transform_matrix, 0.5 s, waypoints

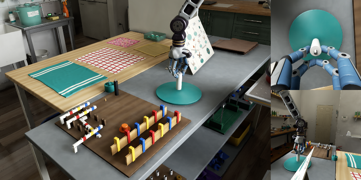R 671 190 973, -1 0 -100, 26 97 0, 20, tips 19 -18 146, 18 18 147, -18 5 141, -18 -4 141. Base. Camera 77 1132 1499, 60 -63 -49, -74 -67 -4
matrix: -0.965 0.261 -0.011 0.671 0.261 0.965 0.002 0.190 0.011 -0.001 -1.000 0.973; gripper: 0.020; thumb: 0.019 -0.018 0.146; index: 0.018 0.018 0.147; middle: -0.018 0.005 0.141; ring: -0.018 -0.004 0.141
base: 0.000 0.000 0.000

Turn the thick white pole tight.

matrix: -0.161 0.987 -0.012 0.658 0.987 0.161 0.002 0.177 0.004 -0.012 -1.000 0.974; gripper: 0.005; thumb: 0.018 0.017 0.125; index: 0.018 -0.029 0.114; middle: -0.018 -0.027 0.117; ring: -0.018 0.028 0.117
